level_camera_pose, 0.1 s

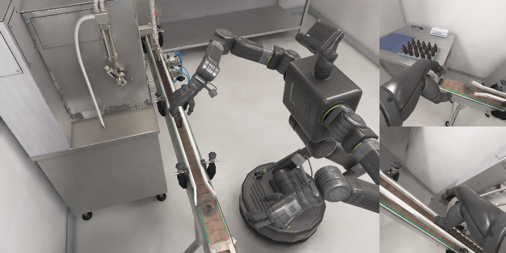R -62 828 869, -7 100 5, -94 -4 -35, 39, tips 15 20 124, 24 73 125, 6 74 126, -10 41 66, -22 39 59. L 167 783 411, -49 76 42, 64 0 76, 55, tips 15 -12 125, 24 -81 125, 6 -82 125, -10 -40 66, -21 -39 60. Camera 1884, -3 72 69, 100 4 0
R485707467493600505406496465039t500500500i500500500m500500500r500500500l500500500 L542696353451576542564500576055t500500500i500500500m500500500r500500500l500500500

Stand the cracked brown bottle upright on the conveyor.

R481712479495599510404499471039l500500499
